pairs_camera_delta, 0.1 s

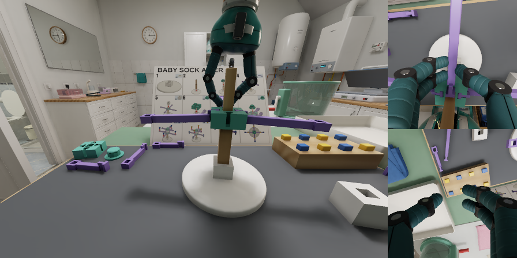R 382 -177 185, 1 94 34, -97 -7 22, 27, tips 0 -23 145, 12 22 147, -12 22 147. L 68 -62 275, -7 93 35, 99 11 -10, 6, tips 0 11 144, 12 -12 146, -12 -12 146. Base. Head 0 20. Camera 210, 0 -94 -34

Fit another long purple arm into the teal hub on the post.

R: position x=+0 y=+0 z=+0 grip=+1 thumb thumb_x=+0 thumb_y=+0 thumb_z=+0 index index_x=+0 index_y=+0 index_z=+0 middle middle_x=+0 middle_y=+0 middle_z=+0 | L: position x=+0 y=+5 z=+2 grip=-6 thumb thumb_x=+0 thumb_y=-21 thumb_z=-11 index index_x=+0 index_y=+19 index_z=-9 middle middle_x=+0 middle_y=+18 middle_z=-8 | base forward=+0 left=+0 turn_left=+0.0
